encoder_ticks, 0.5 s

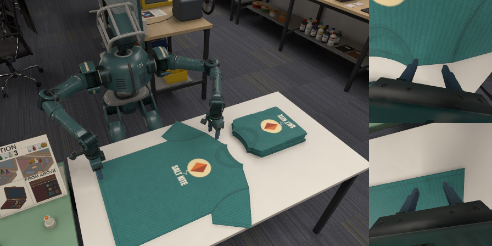R joints 109 43 -123 77 -72 75 -64, 542 -312 65, -1 0 -100, -100 -3 1, 60. L joints 97 47 -103 77 97 -84 -59, 545 313 63, -1 -1 -100, -100 -3 1, 60. Torso joints 265. Base. Camera 1454 -280 1084, -68 31 -66, 42 91 -1
3286,2542,653,2929,1233,2902,1316,60,3149,2580,880,2919,3149,1095,1371,60,265,0,0,2048

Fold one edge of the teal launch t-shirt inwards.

3278,2540,650,2919,1231,2894,1327,60,3145,2581,880,2922,3143,1099,1355,60,265,0,0,2048
